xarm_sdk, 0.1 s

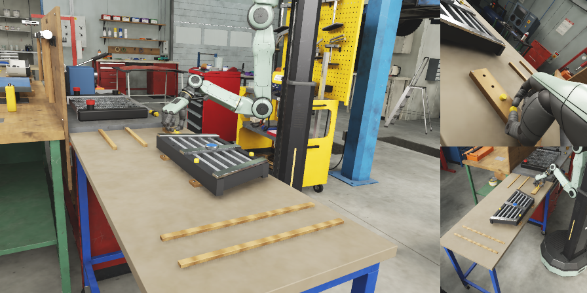R 444 114 13, 7 8 -99, 63 77 10, 2, tips 22 39 127, 25 68 130, 8 52 85, -13 48 75. Base. Camera 206 1646 398, 1 -96 -28, -100 -3 5
arm.set_servo_cartesian([443.8, 114.2, 13.4, 174.0, 0.2, 140.5])
arm.set_gripper_position(15)
arm.move_thumb(21.9, 39.2, 127.2)
arm.move_index(25.1, 68.5, 129.7)
arm.move_middle(8.4, 52.2, 84.7)
arm.move_ring(-13.4, 48.5, 75.0)
base.move(0.0, 0.0, 0.0)

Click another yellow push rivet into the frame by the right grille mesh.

arm.set_servo_cartesian([444.7, 115.0, 17.0, 173.9, 0.2, 140.5])
arm.set_gripper_position(2)
arm.move_thumb(24.0, 49.9, 124.1)
arm.move_index(26.6, 59.4, 125.6)
arm.move_middle(8.4, 52.2, 80.7)
arm.move_ring(-13.4, 49.0, 72.0)
